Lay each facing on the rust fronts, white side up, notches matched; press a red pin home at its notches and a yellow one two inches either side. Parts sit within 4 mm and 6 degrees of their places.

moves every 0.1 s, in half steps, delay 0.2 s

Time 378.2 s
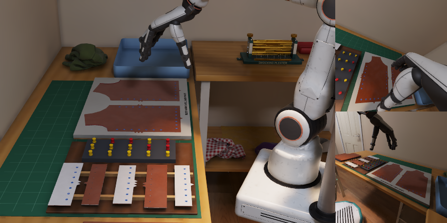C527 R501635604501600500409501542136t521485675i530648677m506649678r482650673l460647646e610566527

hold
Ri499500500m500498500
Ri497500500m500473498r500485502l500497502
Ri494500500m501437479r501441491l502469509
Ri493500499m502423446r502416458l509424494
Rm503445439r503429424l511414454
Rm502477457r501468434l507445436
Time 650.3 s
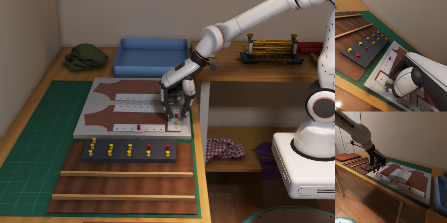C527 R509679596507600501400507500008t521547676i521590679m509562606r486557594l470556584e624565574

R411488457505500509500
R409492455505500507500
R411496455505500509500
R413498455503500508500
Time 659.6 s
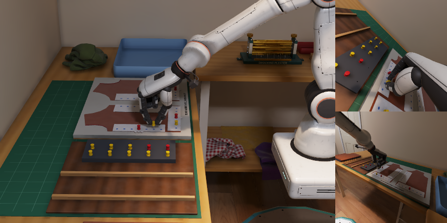C527 R491683589497599513400497499000t521552676i523579678m509564589r486560580l469559572e614566575

hold
R500500500
R502502502
R502504500
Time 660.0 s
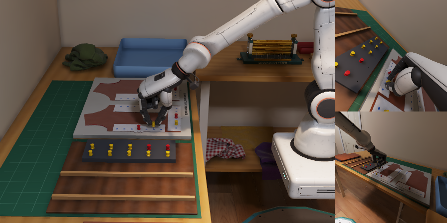C527 R491684589496599513400496499000t521552676i523579678m509564589r486560580l469559572e614566575

R502504500
R502506500
R502508500
R500506500
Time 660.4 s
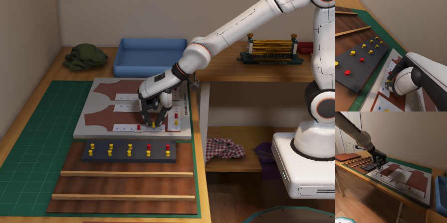C527 R492685589496599513400496499000t521552676i523579678m509564589r486560580l469559572e614566575

hold
hold
R502500500
hold
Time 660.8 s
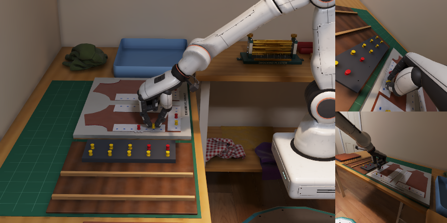C527 R491686589496599513400496499000t521552676i523579678m509564589r486560580l469559572e613567575

Rt502510497i502490497
Rt500499500i500499500
Ri500501500
Rt500498500i500501500
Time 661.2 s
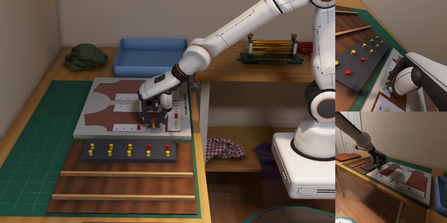C527 R492686589496599513400496499000t521551676i523580678m509564589r486560580l469559572e613567575

Rt500498500i500502500
Rt500498500i499503500
Rt500497500i499504499
Rt500499500
Ri500503500m500497505r500499502l501497504
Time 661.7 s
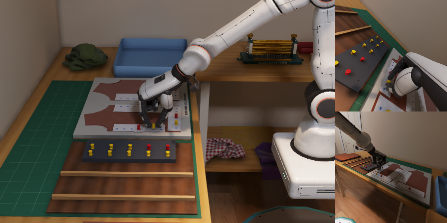C527 R492686589496599513400496499004t521548676i523582678m509564589r486560580l469559572e613567575

Rm500499505r500497509l501496505
R500494502498500498500m500499511r500499507l501498507
R500484504495502493500m500500507r500499504l501499504
R505476505489502491500m500500504r500500503
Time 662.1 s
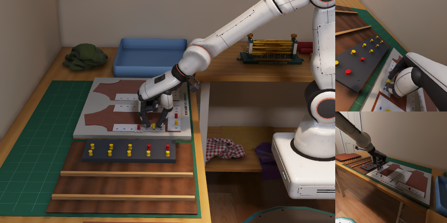C527 R492686589496599513400496499006t521547676i522586678m509562594r486558585l469556577e613567575

R511474505487500490500m500500503l500500502
R517482508487500488500r500500503l500500502
R519492506489502489500m499500503r500500503l500500502
R516502504491502491500m499500503r500500503l501500503
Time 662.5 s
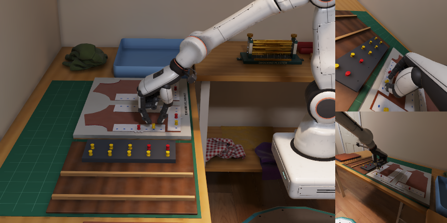C527 R493681589503600505400503500006t521547676i523586678m509562601r486558589l469556581e614566576

R508508503m500500503
R504516502i499500500r500499502l501500502
R504524500i499501500
R504524500
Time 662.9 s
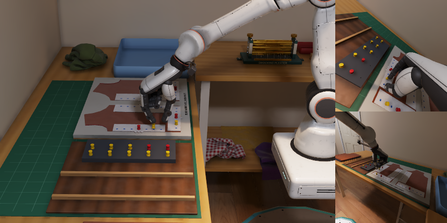C527 R496682590508600500400508500005t521547676i523585678m509562605r486558593l470556584e613567576

R504518500
Ri499504501
Ri499505502
Ri499506502
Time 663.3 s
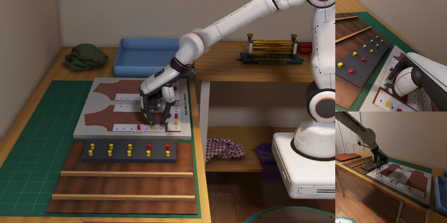C527 R495684590507600500400507501004t521547676i523583677m509562605r486557594l470555584e612567576

R504510497i499507502
R499500490502500498500
R487488472504498500500i499507502
R473476454506498503500i499506501
R461472437507500507500i500499500
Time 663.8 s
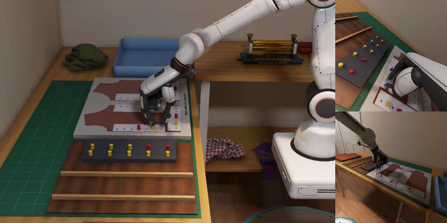C527 R495683588507600501400507501007t521547676i522587678m509562605r486557594l470555584e612567576

R453476422509500509500i500497499
R448484413509500509500
R448492411509500509500
R453502420507500509500i500499500
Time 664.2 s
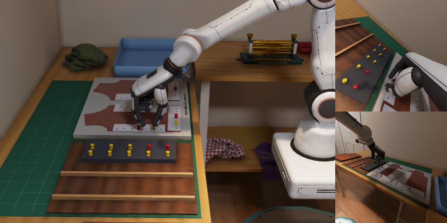C527 R485678574502600507400502500006t521547676i522587678m509562605r486557594l470555584e609567573

R460510433505498507500
R473520454
R487526478500500504500
R499524494
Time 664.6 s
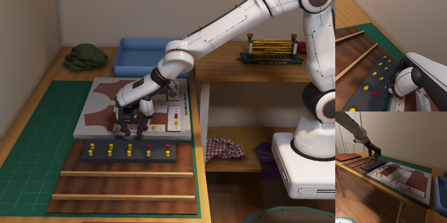C527 R475679558498599513400498500006t521547676i522586678m509562605r486557594l470555584e600570569

R502510500
hold
hold
hold
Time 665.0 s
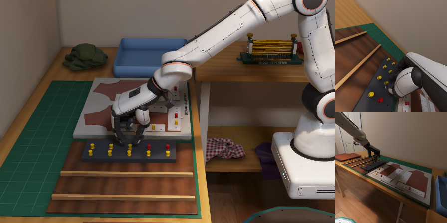C527 R474683556497599513400497500006t521547676i522586678m509562605r486557594l470555584e599570568

hold
hold
R502498502
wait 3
R502504502
R504510502
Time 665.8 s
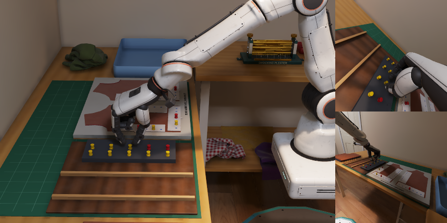C527 R474683556496599512400496500006t521547676i522586678m509562605r486557594l470555584e599570568

R504514500
R502512500
hold
hold
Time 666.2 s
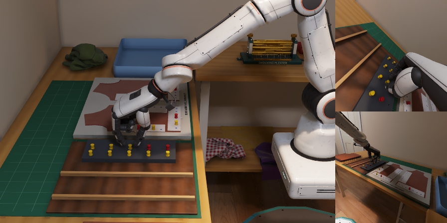C527 R474686556496599512400496500006t521547676i522586678m509562605r486557594l470555584e598571568

hold
R502500500
hold
hold
R502498502t501500500
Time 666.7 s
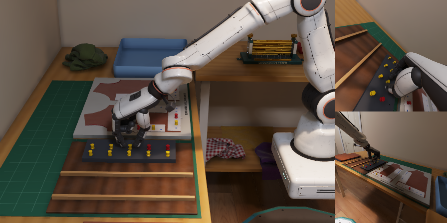C527 R474687556496599512400496500006t521547676i522586678m509562605r486557594l470555584e597571568

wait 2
Rt500502500i500497500
Rt500504500i501495500
Rt500504500i501494500
Rt500504500i501494500
Rt500501500i500497500
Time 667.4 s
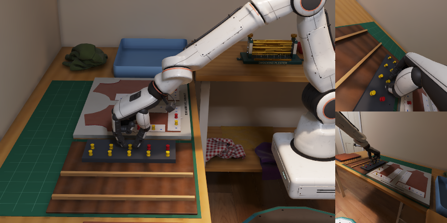C527 R474687556496599512400496500002t521550676i523583678m509562605r486557594l470555584e597571568

Rt501507498i501493497m500500499r500500499l500500499
Rt501514495i502486494m500500495r500500496l500500496
Rt502520493i503481492l501500496
R502496500m500500495r500500496l501501496
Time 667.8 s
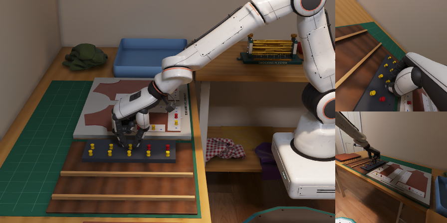C527 R474687556496599512400496500000t522551677i523580678m509562605r486557593l470555584e597571568

R502482500m500500496r500500496l501501496
R500464504m500500496r500500496
R498448518m500500496r500501496l500501497
R494442535m500500496r499501496l500501497
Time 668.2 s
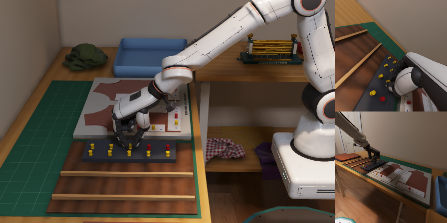C527 R474684556496599512400496500000t522552676i523579678m509562598r486557587l470556578e599570568

R486450563m500500496r499501496l500501497
R479468590m500500496r499501496l500501497
R477490602m500500496
R477504602
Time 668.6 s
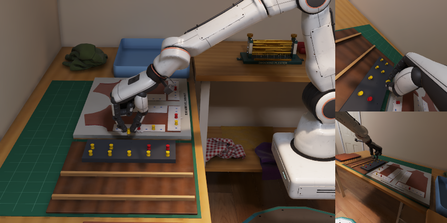C527 R471674567496599512400496500000t522552676i523579678m509563593r486558583l470558575e601569572

R482520584m500501497r500502499l500501499
R486530565
R493538537
R501534512r500502499
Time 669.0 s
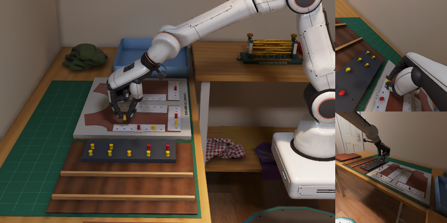C527 R467676586497599512400497500000t521552676i523579678m510563589r486559580l469559573e595572576

R504518500
hold
R502498500
hold
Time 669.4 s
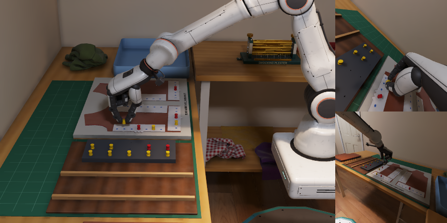C527 R466682589497599512400497500000t521552676i523579678m510564589r486561580l469559572e594572577

hold
hold
R502502500
R502504500
R502504500500498500500
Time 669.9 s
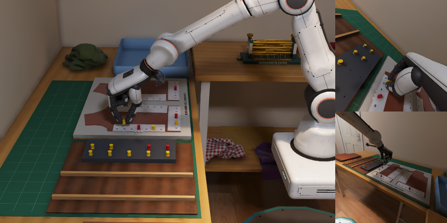C527 R466682589496599512400496500000t521552676i523579678m510564589r486561580l469559572e593572577

R502502500
hold
hold
hold
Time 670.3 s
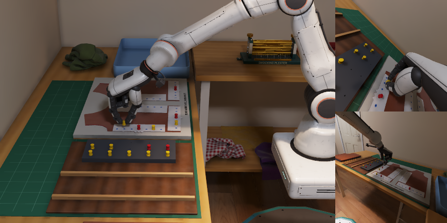C527 R466683589497599512400497499000t521552676i523579678m510564589r486561580l469559572e593573577

hold
R502500500500502500500
hold
R502502500
hold
R500502500
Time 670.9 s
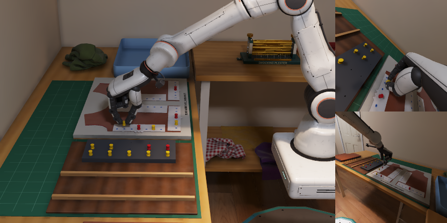C527 R466684589497599512400497500000t521552676i523579678m510564589r486561580l469559572e593573577

hold
R502500500
R502500500
R502504500
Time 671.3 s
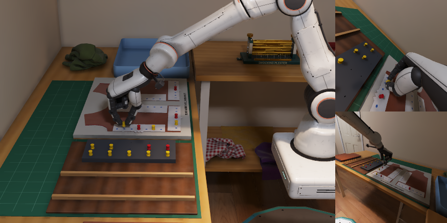C527 R466684589497599512400497500000t521552676i523579678m510564589r486561580l469559572e592573577

R502506500
R502506500
R502506500
hold
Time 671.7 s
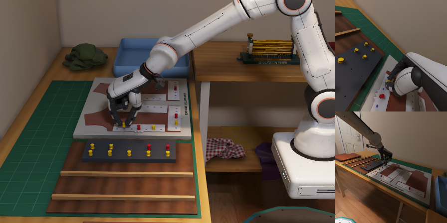C527 R466685589497599512400497500000t521552676i523579678m510564589r486561580l469559572e592573577

hold
Rt501514495i502486495
Rt501505499i501495499
Rt500499500i500501500
Rt500499500i500501500
Rt500498500i500502500
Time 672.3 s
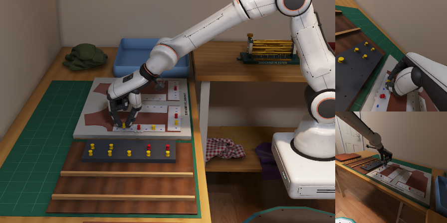C527 R466686589497599512400497500000t521551676i523580678m510564589r486561580l469559572e592573577

Rt500498500i499502500
Rt500498500i499502500
hold
Ri500503500m500500503r500500504l500499502
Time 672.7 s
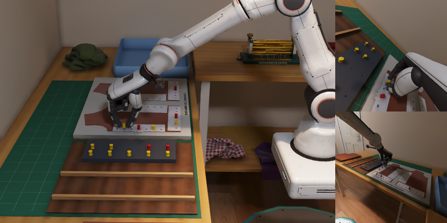C527 R466686589497599512400497500004t521548676i522583678m510564589r486561580l469559572e591573577

Rm500498510r500499506l501497507
R502496502t501499500m499499508r500497510l501498505
R502488504497502496500t500499500m499497507r500498506l501498508
R503478504493502493500i499501500m500498506
R510474503489500491500r500500503l501499505
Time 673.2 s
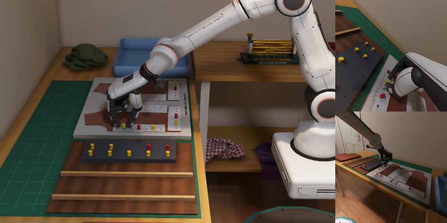C527 R466686589497599512400497500005t521548676i523586678m509562597r486559588l469557578e591573577

R516476504489500491500m500500503
R520486504489500491500m499501502r500500503
R519496506489500491500m499501502r500499502l500500501
R512506503493500493500m500501502
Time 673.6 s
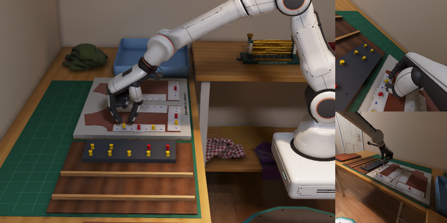C527 R469681590504600505400504501005t521547676i522587678m509560602r486558591l470555584e592573578

R506514501m500501502r500499501
R502520500i500499500
R504526500m499501501
R504522500
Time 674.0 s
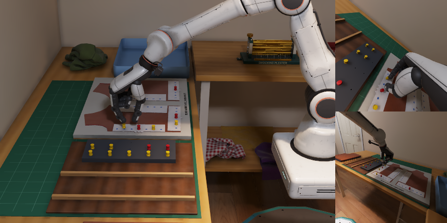C527 R470682590507600500400507500005t521547676i522586678m509561605r486557593l470555585e591573579

R506518499i500503501
hold
Ri500504501
R508516499i500505501
